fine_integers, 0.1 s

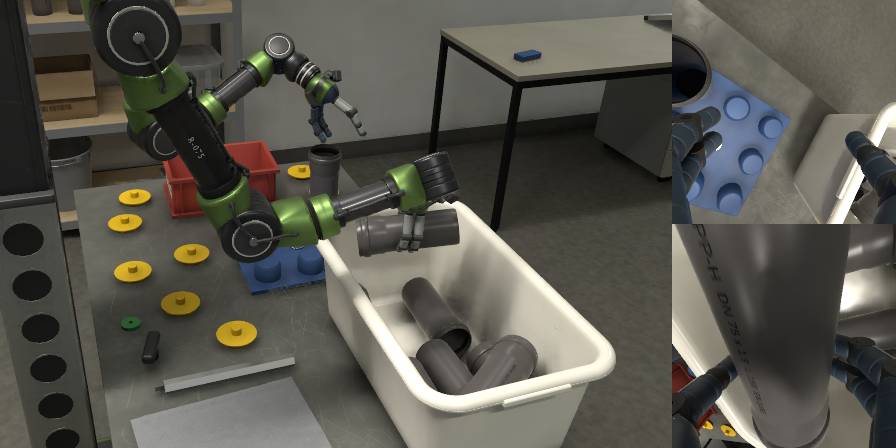R 597 -107 250, 1 31 -95, -28 -91 -30, 67, tips 0 -42 145, 12 42 147, -12 43 147. L 595 250 319, 43 -18 -88, 41 -83 38, 106, tips 0 62 145, 12 -61 147, -12 -61 147. Base. Camera -37 -1298 1038, 32 80 -50, 93 -35 4
59675,-10732,24998,-27947,4044,538,6749,0,-4235,14503,1152,4197,14656,-1151,4252,14658,59549,25000,31854,26925,7222,5517,10603,0,6231,14529,1151,-6074,14677,-1152,-6091,14682,0,0,0

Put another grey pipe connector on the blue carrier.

57975,-7341,29686,-26256,5048,2383,5254,0,-1350,13904,1151,1721,14256,-1152,1880,14268,57816,19669,35316,24965,6827,7494,10645,0,6246,14527,1152,-6052,14671,-1152,-6124,14676,-14,5,1
